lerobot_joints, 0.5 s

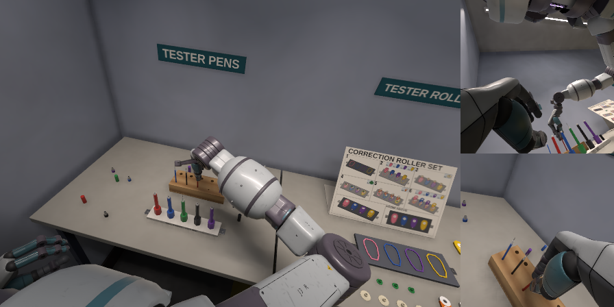R joints 80 43 -65 112 44 -66 39, 725 -66 961, 8 4 -100, 89 44 9, 0, tips 21 44 154, 25 66 155, 9 54 91. L joints -36 9 16 137 147 -50 -123, 292 177 966, 78 -57 -26, -21 15 -96, 30, tips 22 -33 154, 30 -83 155, 6 -84 154. Torso joints 486. Base. Camera 74 -304 1598, 79 13 -60, 23 -97 8
{"right_j1.pos": 79.9, "right_j2.pos": 43.1, "right_j3.pos": -64.7, "right_j4.pos": 112.2, "right_j5.pos": 44.0, "right_j6.pos": -66.3, "right_j7.pos": 39.2, "right_grip.pos": 0, "right_thumb_x.pos": 21.0, "right_thumb_y.pos": 44.2, "right_thumb_z.pos": 153.9, "right_index_x.pos": 25.1, "right_index_y.pos": 65.5, "right_index_z.pos": 155.3, "right_middle_x.pos": 8.6, "right_middle_y.pos": 54.3, "right_middle_z.pos": 91.0, "left_j1.pos": -35.5, "left_j2.pos": 9.1, "left_j3.pos": 16.0, "left_j4.pos": 137.3, "left_j5.pos": 146.8, "left_j6.pos": -49.6, "left_j7.pos": -123.0, "left_grip.pos": 25, "left_thumb_x.pos": 21.6, "left_thumb_y.pos": -33.2, "left_thumb_z.pos": 153.7, "left_index_x.pos": 29.6, "left_index_y.pos": -82.9, "left_index_z.pos": 154.5, "left_middle_x.pos": 6.0, "left_middle_y.pos": -83.5, "left_middle_z.pos": 154.4, "t1.pos": 486.5, "forward.pos": 0.0, "left.pos": 0.0, "turn_left.pos": 0.0}

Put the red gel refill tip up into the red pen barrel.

{"right_j1.pos": 85.5, "right_j2.pos": 42.8, "right_j3.pos": -62.3, "right_j4.pos": 114.8, "right_j5.pos": 49.7, "right_j6.pos": -72.7, "right_j7.pos": 39.7, "right_grip.pos": 0, "right_thumb_x.pos": 21.7, "right_thumb_y.pos": 49.6, "right_thumb_z.pos": 152.4, "right_index_x.pos": 24.7, "right_index_y.pos": 64.4, "right_index_z.pos": 154.5, "right_middle_x.pos": 8.5, "right_middle_y.pos": 54.3, "right_middle_z.pos": 87.0, "left_j1.pos": -35.5, "left_j2.pos": 9.1, "left_j3.pos": 15.9, "left_j4.pos": 137.1, "left_j5.pos": 146.8, "left_j6.pos": -49.6, "left_j7.pos": -123.0, "left_grip.pos": 25, "left_thumb_x.pos": 21.8, "left_thumb_y.pos": -33.2, "left_thumb_z.pos": 153.7, "left_index_x.pos": 29.6, "left_index_y.pos": -83.2, "left_index_z.pos": 154.2, "left_middle_x.pos": 5.6, "left_middle_y.pos": -83.5, "left_middle_z.pos": 154.4, "t1.pos": 487.3, "forward.pos": -0.1, "left.pos": -0.1, "turn_left.pos": 0.0}
